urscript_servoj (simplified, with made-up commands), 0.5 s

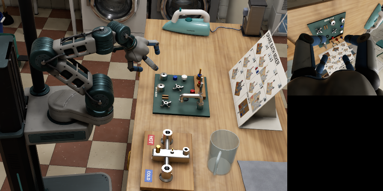R joints 29 -29 -53 140 -40 53 16, 417 68 268, 51 39 -77, 73 28 63, 79, tips 0 -48 158, 50 0 158, 0 50 158, -50 0 158. Torso joints 579. Base. Camera 187 -1316 1221, 12 77 -63, 99 -13 3
servoj([0.5103, -0.5018, -0.9229, 2.4358, -0.7030, 0.9212, 0.2724])
rq_move(129)
set_thumb([0.000, -0.048, 0.158])
set_index([0.050, 0.000, 0.158])
set_middle([0.000, 0.050, 0.158])
set_ring([-0.050, 0.000, 0.158])
set_torso([0.579])
set_base([0.000, 0.000, 0.0000])

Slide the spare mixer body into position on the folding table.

servoj([0.4706, -0.2587, -0.9490, 2.4611, -0.5105, 1.0120, -0.2462])
rq_move(134)
set_thumb([0.000, -0.047, 0.158])
set_index([0.048, 0.000, 0.158])
set_middle([0.000, 0.048, 0.158])
set_ring([-0.048, 0.000, 0.158])
set_base([0.000, 0.000, -0.0003])
